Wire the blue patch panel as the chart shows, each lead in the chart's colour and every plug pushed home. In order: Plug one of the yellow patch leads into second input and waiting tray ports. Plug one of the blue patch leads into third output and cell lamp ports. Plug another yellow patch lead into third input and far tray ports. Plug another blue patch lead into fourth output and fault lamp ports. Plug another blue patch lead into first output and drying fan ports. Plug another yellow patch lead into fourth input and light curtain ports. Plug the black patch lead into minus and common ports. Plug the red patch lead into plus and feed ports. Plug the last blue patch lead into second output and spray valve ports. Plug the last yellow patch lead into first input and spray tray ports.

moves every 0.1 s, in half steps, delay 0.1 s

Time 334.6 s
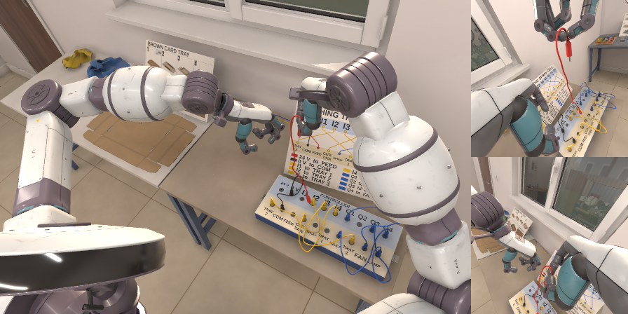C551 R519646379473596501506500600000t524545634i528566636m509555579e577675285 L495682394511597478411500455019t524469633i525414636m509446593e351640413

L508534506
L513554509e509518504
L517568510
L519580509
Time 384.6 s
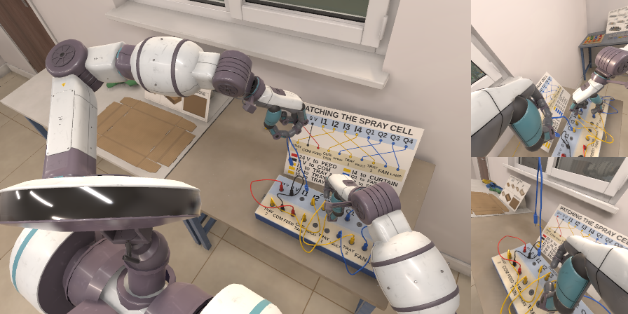C551 R540728369476597501505500600019t524530633i525586635m509554593e583711238 L514673393504598483405499468000t524451634i528435636m509444579e376621428

L529490447494508495500
L521490461495506496500
L516494472495504496500
L509496484
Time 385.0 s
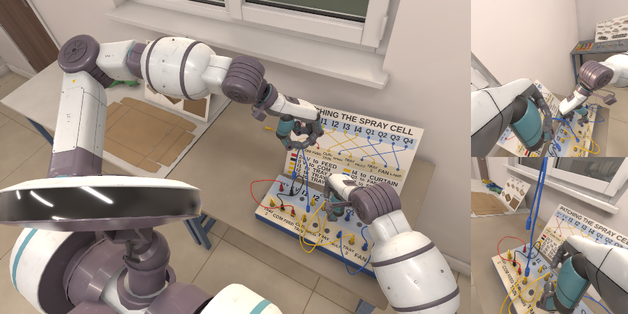C551 R540728369476597501505500600019t524530633i525586635m509554593e583711238 L521671381506597478404500474000t524451634i528435636m509444579e384620429

hold
hold
hold
hold
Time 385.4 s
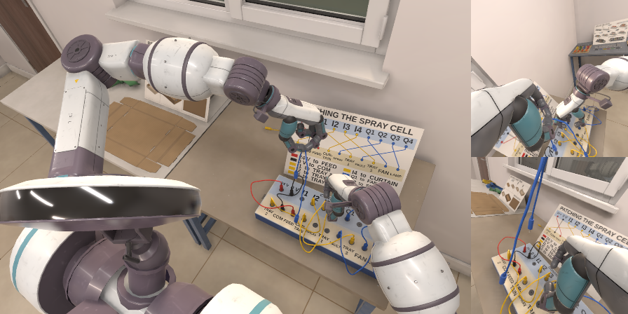C551 R540728369476597501505500600019t524530633i525586635m509554593e583711238 L522670379506597477403500474000t524451634i528435636m509444579e385620429

hold
hold
hold
hold
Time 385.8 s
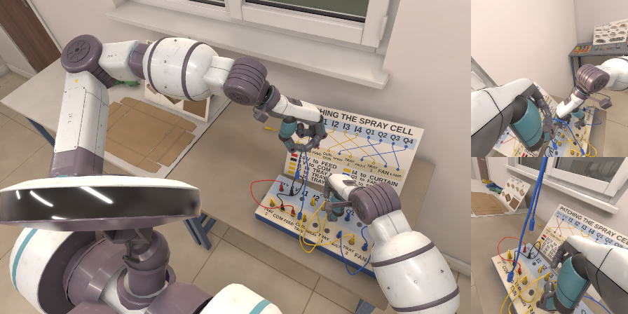C551 R540728369476597501505500600019t524530633i525586635m509554593e583711238 L522670379507597477403500474000t524451634i528435636m509444579e385620429

hold
hold
hold
hold
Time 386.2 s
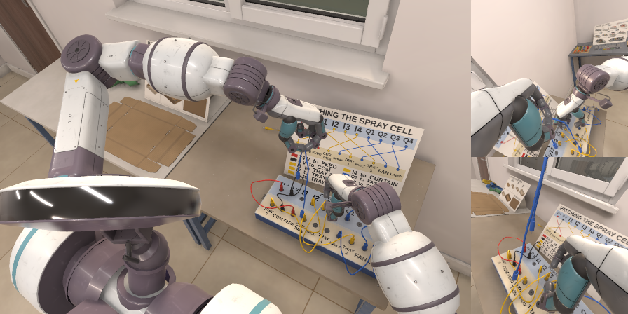C551 R540728369476597501505500600019t524530633i525586635m509554593e583711238 L522670379507597477403500474000t524451634i528435636m509444579e385620429

hold
hold
hold
hold
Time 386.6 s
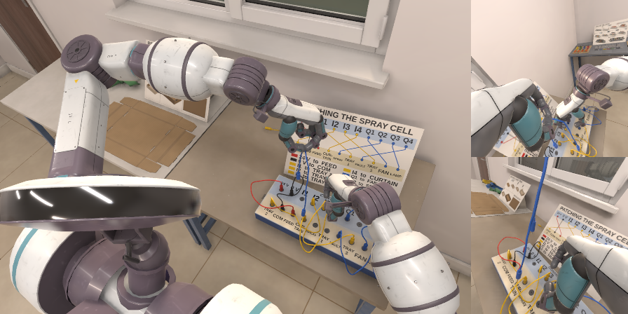C551 R540728369476597501505500600019t524530633i525586635m509554593e583711238 L522670379507597477403500474000t524451634i528435636m509444579e385620429

hold
hold
hold
hold
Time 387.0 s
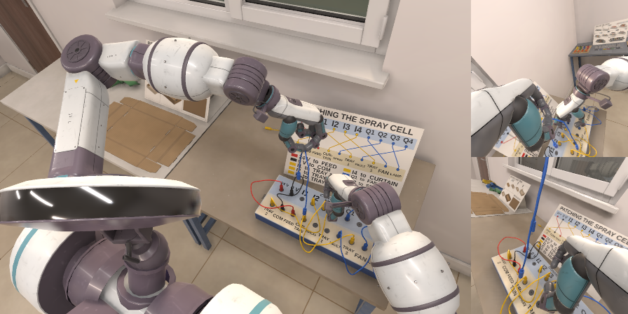C551 R540728369476597501505500600019t524530633i525586635m509554593e583711238 L522670379507597477403500474000t524451634i528435636m509444579e385620429

hold
hold
hold
hold
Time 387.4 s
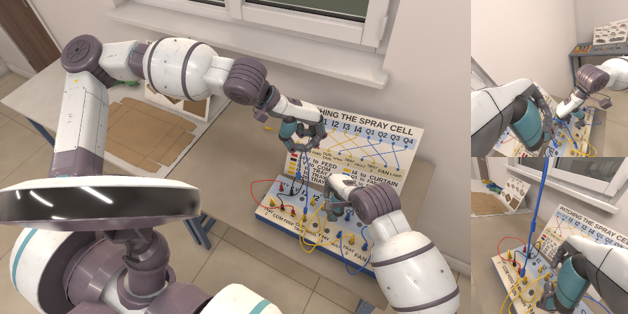C551 R540728369476597501505500600019t524530633i525586635m509554593e583711238 L522670379507597477403500474000t524451634i528435636m509444579e385620429

hold
hold
hold
hold
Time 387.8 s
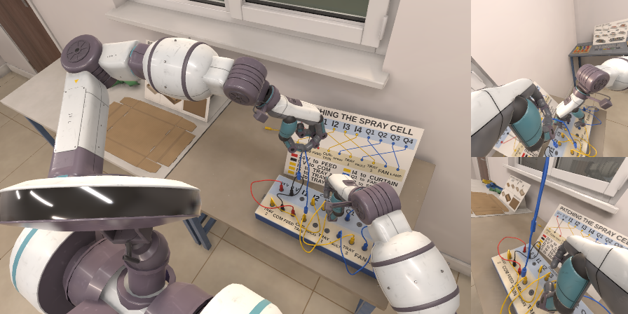C551 R540728369476597501505500600019t524530633i525586635m509554593e583711238 L522670379507597477403500474000t524451634i528435636m509444579e385620429

hold
hold
hold
hold
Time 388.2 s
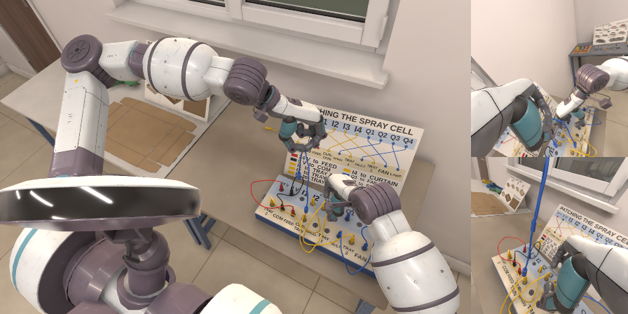C551 R540728369476597501505500600019t524530633i525586635m509554593e583711238 L522670379507597477403500474000t524451634i528435636m509444579e385620429

R494500498
R487502498
R477504498
R470502500
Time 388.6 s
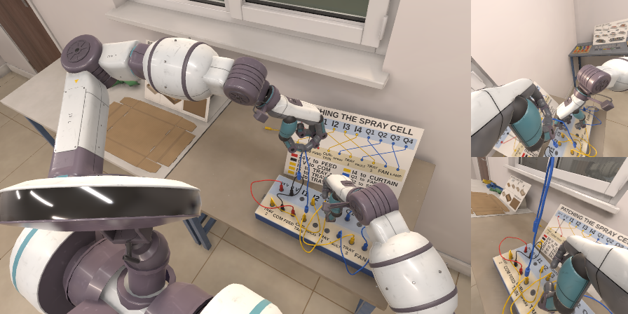C551 R537728369476597501505500600019t524530633i525586635m509554593e582712239 L522670379507597477403500474000t524451634i528435636m509444579e385620429

R466500500
R468500499
R476502500
R484500501
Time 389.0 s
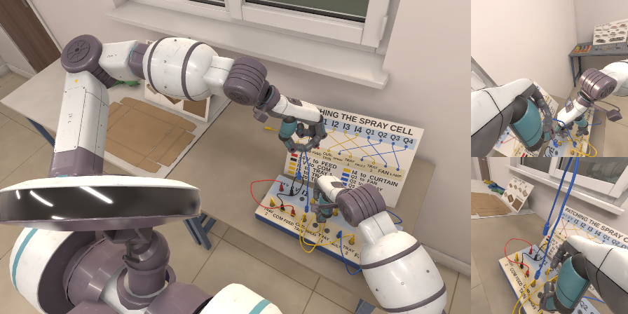C551 R531728369476597501505500600019t524530633i525586635m509554593e582714241 L522670379507597477403500474000t524451634i528435636m509444579e385620429

hold
hold
hold
R496500502t500503500i500496500
R489500505t500505500i501495500
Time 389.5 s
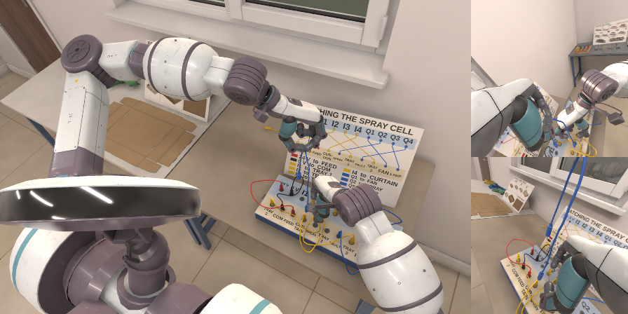C551 R530728369476597501505500600019t524530633i525586635m509554593e581715242 L522670379507597477403500474000t524451634i528435636m509444579e385620429

R481500506i501495500
R479500505i501495500
R480500503i500495500
R486500502t500502500i500495500
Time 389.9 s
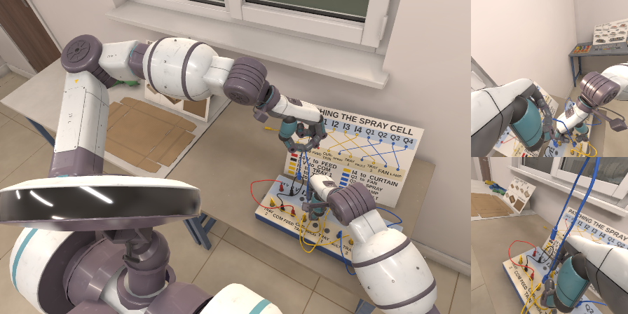C551 R525728370476597501505500600010t524536633i526578635m509554593e580717245 L522670379507597477403500474000t524451634i528435636m509444579e385620429

R493500500t500503500i501495500
Rt500503500i501495500
Rt500503500i501495500
Rt500504500i500495500
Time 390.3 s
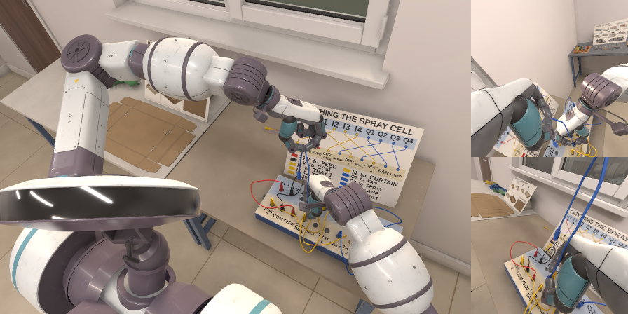C551 R525728370476597501505500600005t524538633i527573635m509554593e580718245 L522670379507597477403500474000t524451634i528435636m509444579e385620429

Rt500504500i500495500
Rt500504500i501495500
Rt500504500i501495500
Rt500505500i501495499
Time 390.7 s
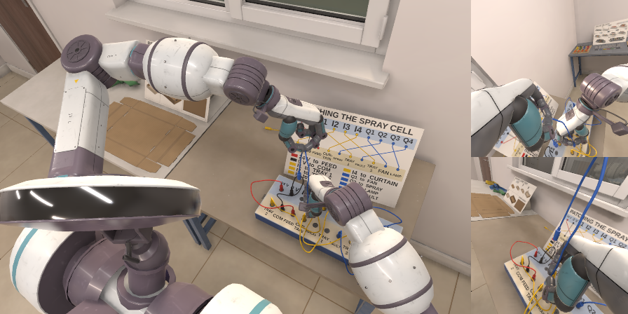C551 R525728370476597501505500600000t524543633i528566635m509554593e580718245 L522670379507597477403500474000t524451634i528435636m509444579e385620429

Rt500505500i500496499
Rt499505500
Rt500502499i500498499
Rt500504497i501495497m500500497
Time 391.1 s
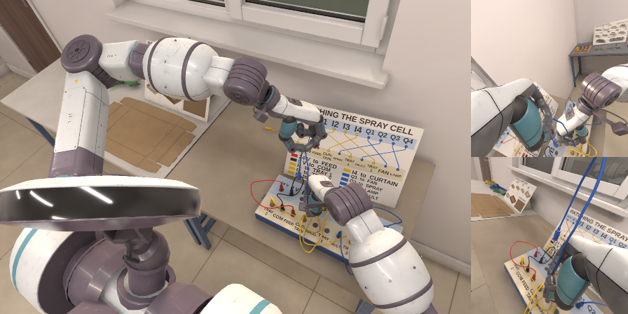C551 R525728370476597501505500600000t524546635i528565636m509554593e580718245 L522670379507597477403500474000t524451634i528435636m509444579e385620429

R500498500t500505496i501494496m500499496 L498500499
R506492495m500499496 L493502502
R514482491m500500496 L487504508
R526464484m500500496 L475506514
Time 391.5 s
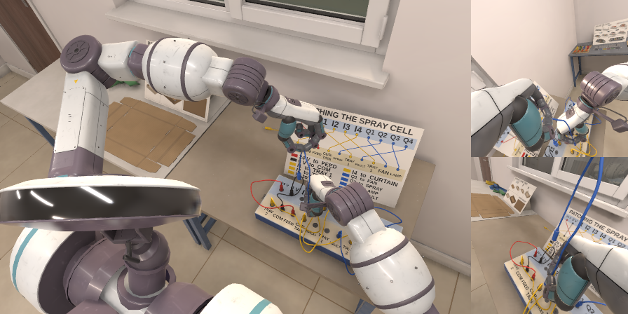C551 R526727369476597501505500600000t524545634i528565636m509554589e581717245 L521671379507597477403500474000t524451634i528435636m509444579e385621429

R534448480m500500496 L463508520e457508498
R536432482m500500496 L455510524499498502500e451508496
R531420485 L454514523499496502500e445512497
R523408492m500500496 L463522520500490500500
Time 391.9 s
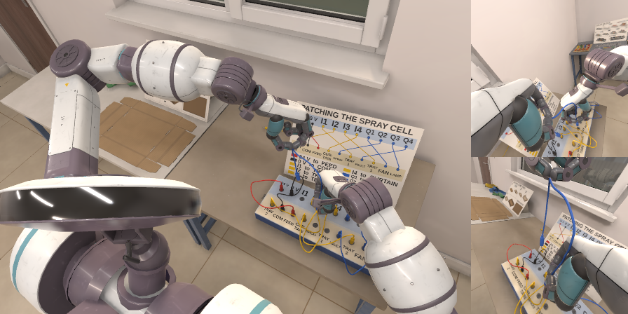C551 R532715365476597501506500600000t524545634i528565636m509554583e584710241 L513672383506597477404500473000t524451634i528435636m509444579e376623429

R516402502 L474528516500484500500
R511402505 L485530507500480500500
R509400509m500501498 L496528502502478501500
R506398509 L501522498502482501500
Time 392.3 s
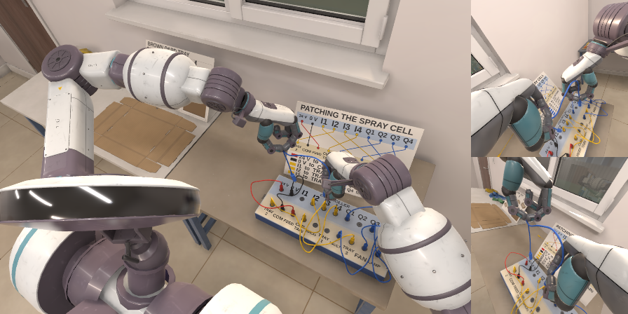C551 R535694366476597502506500600000t524545634i528565636m509554580e589702248 L508678386510597477408500462000t524451634i528435636m509444579e369625428

R506398509 L502516497500488500500
R504400508
R499400509
R493400510
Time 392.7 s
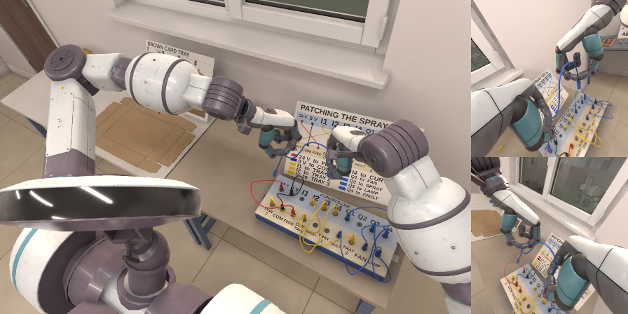C551 R537672367476597501506500600000t524545634i528565636m509555579e593693261 L508681386511597478411500455000t524451634i528435636m509444579e370625429

R489402512
R487414511
R489426509
R490446507e504460532
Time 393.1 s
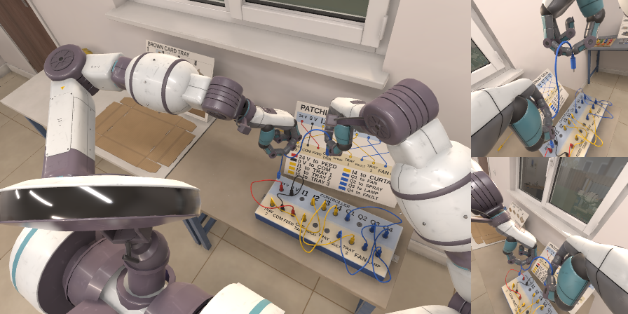C551 R534652369476597501506500600000t524545634i528565636m509555579e594682276 L508681386511597478411500455000t524451634i528435636m509444579e370625429

R492466504e506464509 L500500500
R497484500
hold
hold
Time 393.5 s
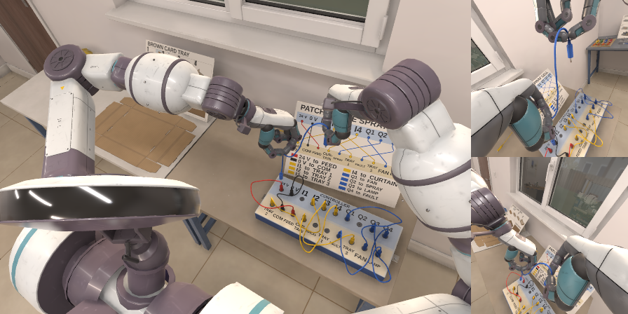C551 R533646370476597501506500600000t524545634i528565636m509555579e595674280 L508681386511597478411500455000t524451634i528435636m509444579e370625429

hold
hold
hold
hold
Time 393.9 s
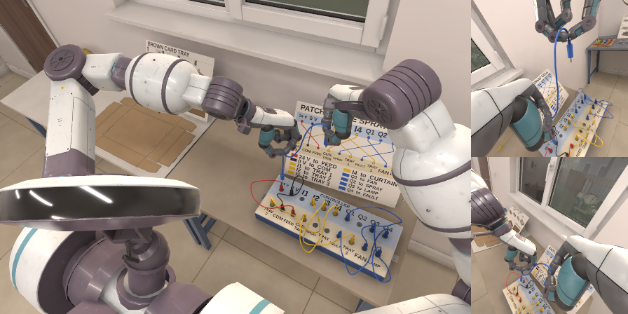C551 R533646370476597501506500600000t524545634i528565636m509555579e595674280 L508681386511597478411500455000t524451634i528435636m509444579e370625429

hold
Lt501494497i501505497
Lt501501498i500498498m500501503
Lt500512500i498486499m500500507
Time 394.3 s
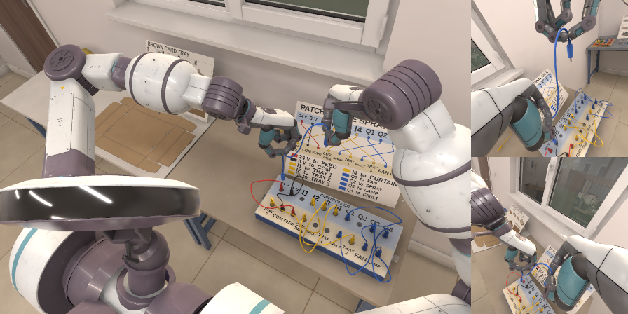C551 R533646370476597501506500600000t524545634i528565636m509555579e595674280 L508681386511597478411500455000t524451634i528435636m509444579e370625429

Lt501518499i498481499m500501512
Lt500516500i498483500
Lm500501506
hold
